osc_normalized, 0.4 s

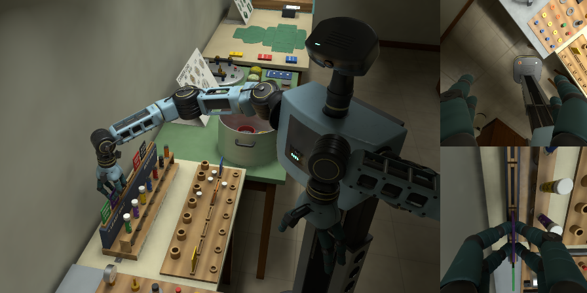R 499 -517 190, -2 2 -100, -67 74 3, 0, tips 19 -7 130, 19 6 131, -19 6 131, -19 -7 131. L 350 216 526, 0 0 -100, 0 -100 0, 112, tips 19 66 131, 19 -66 131, -19 -66 131, -19 66 131. Base. Camera 853 563 1189, -49 -64 -59, -81 59 2

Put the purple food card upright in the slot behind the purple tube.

[0.000, 0.000, 0.000, 0.000, 0.000, 0.000, 1.00, 0.000, -0.137, 0.073, 0.000, 0.234, 0.182, 0.000, 0.235, 0.176, 0.000, -0.234, 0.176, 0.000, 0.000, 0.000, 0.000, 0.000, 0.000, -1.00, 0.000, 0.000, 0.000, 0.000, 0.000, 0.000, 0.000, 0.000, 0.000, 0.000, 0.000, 0.000, 0.000, 0.000, 0.000]
